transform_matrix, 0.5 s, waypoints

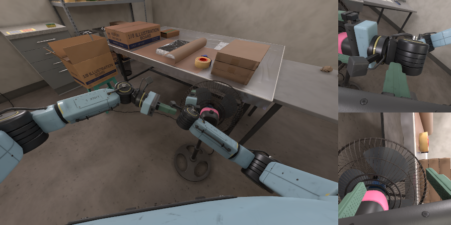R 551 -194 778, 85 -37 -37, 35 -13 93, 110. L 421 -67 854, -30 -90 -32, -94 22 25, 0. Camera 100 -10 1196, 68 -9 -73, -13 -99 0
right matrix: 0.394 0.351 0.850 0.551 0.919 -0.126 -0.374 -0.194 -0.024 0.928 -0.372 0.778; gripper: 0.110
left matrix: 0.156 -0.942 -0.297 0.421 -0.374 0.222 -0.900 -0.067 0.914 0.252 -0.318 0.854; gripper: 0.000

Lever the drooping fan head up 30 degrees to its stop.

right matrix: 0.424 0.315 0.849 0.442 0.906 -0.126 -0.405 -0.235 -0.021 0.941 -0.339 0.743
left matrix: 0.619 -0.780 -0.089 0.445 -0.206 -0.052 -0.977 -0.112 0.758 0.623 -0.193 0.845
